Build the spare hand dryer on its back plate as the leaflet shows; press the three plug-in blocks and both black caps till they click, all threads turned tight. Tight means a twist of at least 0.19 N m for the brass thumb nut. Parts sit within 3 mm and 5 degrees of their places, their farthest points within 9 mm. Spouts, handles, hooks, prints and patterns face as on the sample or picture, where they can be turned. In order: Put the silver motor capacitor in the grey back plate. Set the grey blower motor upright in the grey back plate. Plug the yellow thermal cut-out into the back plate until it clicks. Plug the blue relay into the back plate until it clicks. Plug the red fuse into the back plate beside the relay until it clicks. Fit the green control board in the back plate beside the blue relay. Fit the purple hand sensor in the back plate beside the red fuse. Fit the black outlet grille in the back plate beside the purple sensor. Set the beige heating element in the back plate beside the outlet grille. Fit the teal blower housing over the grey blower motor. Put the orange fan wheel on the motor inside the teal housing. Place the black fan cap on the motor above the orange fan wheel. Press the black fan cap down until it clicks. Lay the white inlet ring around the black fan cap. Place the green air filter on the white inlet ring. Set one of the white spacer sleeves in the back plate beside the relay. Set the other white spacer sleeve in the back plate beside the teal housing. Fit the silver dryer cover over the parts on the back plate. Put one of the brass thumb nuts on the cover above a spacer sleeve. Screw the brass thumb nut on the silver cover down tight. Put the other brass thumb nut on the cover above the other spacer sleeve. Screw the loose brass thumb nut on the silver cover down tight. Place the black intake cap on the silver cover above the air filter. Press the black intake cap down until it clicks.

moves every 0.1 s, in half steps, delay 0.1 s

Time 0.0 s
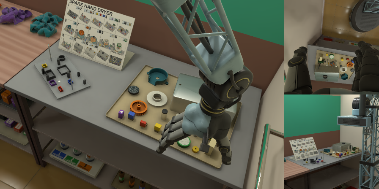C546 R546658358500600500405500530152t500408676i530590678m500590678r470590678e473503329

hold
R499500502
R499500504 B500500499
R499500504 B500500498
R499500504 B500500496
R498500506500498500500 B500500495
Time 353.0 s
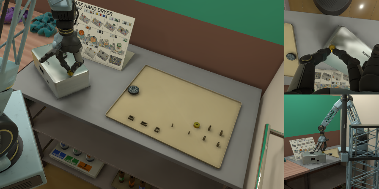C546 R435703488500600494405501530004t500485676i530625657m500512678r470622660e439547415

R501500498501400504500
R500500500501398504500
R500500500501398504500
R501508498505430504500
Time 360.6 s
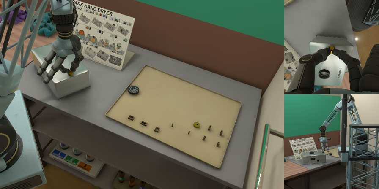C546 R434705487500600499417499445003t500486676i530624658m500512676r470625657e448549412

R501508503501610498500
R501508503501610498500m500502503
R501508503501610498500
R504508501500610500500
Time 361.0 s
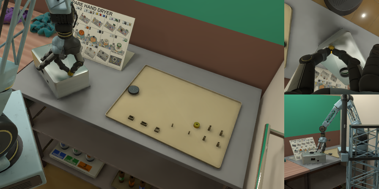C546 R434705487500600499401500517002t500486676i530624658m500511676r470625657e439546414

R504508501501608498500m500503503
R504510501501608498500m500504503
R504510499501608498500m500504504e453496517
R504508499500610500500m500505504
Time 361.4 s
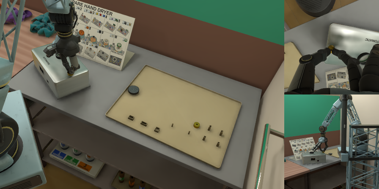C546 R434705487500600500440500580001t500486676i530624658m500510677r470625657e431545416

R503508497498610499500m500506504
R503510499498608499500
R503510499498606499500m500507504
R503510497498606499500
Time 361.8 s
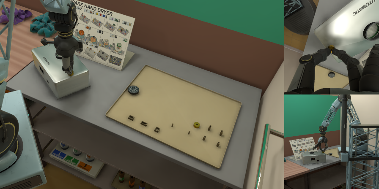C546 R434705488500600500510500599001t500486676i530624658m500510677r470625657e423544418

R501510496498604499500m500508504
R501510496498604499500m500509504
R501510496500604500500
R501510498500604500500m500509504
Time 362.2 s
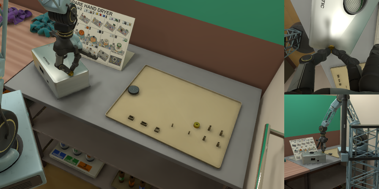C546 R434705487500600500574500567001t500486676i530624658m500510677r470625657e416544420

R499510497498604499500m500510504
R499510497498606499500m500511504
R501510498500608500500
R501510498500610500500
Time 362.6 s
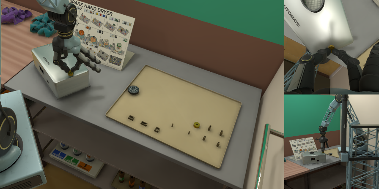C546 R434705487500600500600500501002t500486676i530624658m500511677r470625657e409544421

R501510498499610502500m500511505
R498510499499608502500e456510520
R501510498500608500500m500511505
R498510499500608500500m500512505
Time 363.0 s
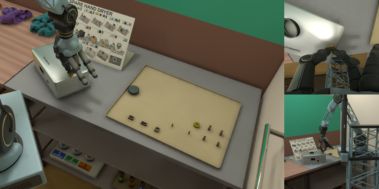C546 R435705487500600500573500432003t500486676i530624658m500511677r470625657e402545424

R500508500500598500500
R500500500500560500500m500512505
R499492497
hold
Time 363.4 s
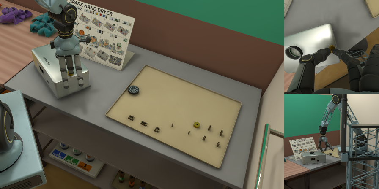C546 R434704488500600499527499404005t500486676i530624658m500514679r470625657e394546426

Rm500506502
Rm500494497
Rm500491496
Rm500491496
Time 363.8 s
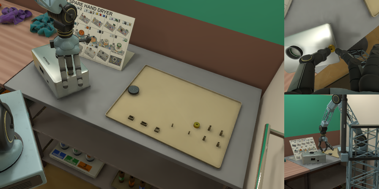C546 R434704487500600500527500404011t500486676i530624658m500519681r470625657e394546425

hold
R500502500
R499510502
R499516502
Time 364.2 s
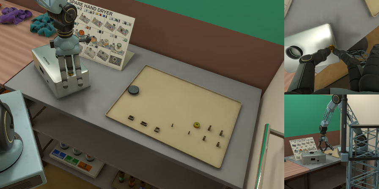C546 R434704487500600500527500404004t500485676i530624658m500513678r470625657e394546425

hold
R499506504m500500501
R499498504
R499490502
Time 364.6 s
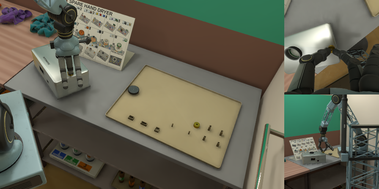C546 R434705487500600499527499404004t500485676i530624658m500513677r470625657e394546426

Rm500499501
hold
hold
Rm500500499
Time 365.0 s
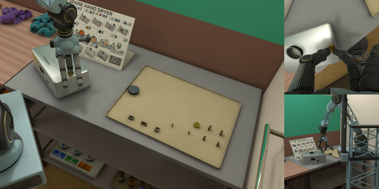C546 R434704487500600500527500404004t500486676i530624658m500512679r470625657e394546425

R500498500500492500500
R500498500500456500500
R500500500500418500500
R500500500500400500500
